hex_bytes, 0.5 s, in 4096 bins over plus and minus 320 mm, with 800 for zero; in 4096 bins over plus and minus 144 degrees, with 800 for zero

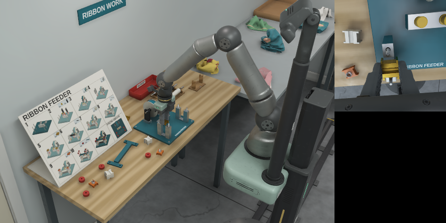R -1 1068 1424, 0 100 0, 57 0 82, 25. Base. Camera 1174, 1 58 81, 100 -1 0

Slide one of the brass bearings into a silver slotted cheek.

7FD7FC8538067FC7FFD32800800800
